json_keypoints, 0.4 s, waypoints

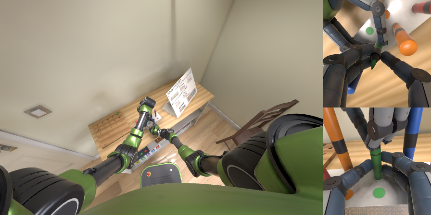R 542 48 65, 88 46 -11, 46 -89 0, 8, tips 0 -13 144, 12 11 146, -12 12 146. L 549 53 112, -4 -10 -99, 39 91 -11, 8, tips 0 13 146, 12 -12 147, -12 -11 147. Base. Camera 103 -11 939, 53 -8 -84, -15 -99 0
{"right": {"points": [436.7, -7.3, 78.1, 536.0, 60.3, 65.3, 548.8, 35.8, 65.3], "thumb": [0.0, -13.2, 144.4], "index": [11.5, 11.5, 146.2], "middle": [-11.5, 11.6, 146.3]}, "left": {"points": [554.0, 65.3, 231.0, 554.7, 65.7, 110.2, 543.8, 40.1, 113.3], "thumb": [0.0, 13.5, 145.8], "index": [11.5, -12.3, 147.2], "middle": [-11.5, -11.0, 146.6]}, "base": [0.0, 0.0, 0.000]}

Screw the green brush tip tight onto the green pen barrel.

{"right": {"points": [436.4, -7.0, 78.4, 537.4, 57.3, 65.6, 546.6, 39.6, 65.5], "thumb": [0.0, 8.1, 134.2], "index": [11.5, -9.3, 136.3], "middle": [-11.5, -9.7, 135.4]}, "left": {"points": [561.0, 60.9, 230.2, 557.6, 58.6, 109.8, 543.1, 45.1, 112.2], "thumb": [0.0, 7.3, 142.7], "index": [11.5, -4.4, 144.6], "middle": [-11.5, -5.6, 144.8]}, "base": [-0.1, -0.2, 0.000]}
